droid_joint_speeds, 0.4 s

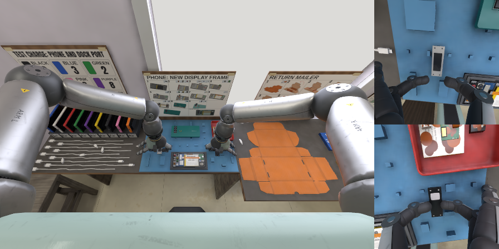R joints 81 29 -118 98 -60 -16 -110, 475 -166 2, 6 -5 -100, -5 -100 4, 16, tips 0 -19 128, 23 91 138, 0 15 130, -23 94 136. L joints 89 24 -125 101 -58 -8 -105, 461 149 26, 0 5 -100, 0 -100 -5, 26, tips 0 23 129, 23 -102 129, 0 -21 131, -23 -103 129. Torso joints 810. Base. Head 0 54. Camera 128 0 725, 59 0 -81, 0 -100 0

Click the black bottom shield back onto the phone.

[0.11, 0.00, 0.08, 0.19, -0.16, 0.05, 0.17, 0.99, 0.000, 0.000, 0.000, 0.000, 0.000, 0.000, 0.000, 0.000, 0.000, 0.000, -0.003, 0.001, 0.00, 0.00, 0.00, 0.01, 0.00, 0.00, 0.00, 0.79, 0.000, 0.000, 0.000, 0.000, 0.000, 0.000, 0.000, 0.000, 0.000, 0.000, 0.000, 0.000, 0.000, 0.000, 0.000, 0.000, 0.00, 0.00]
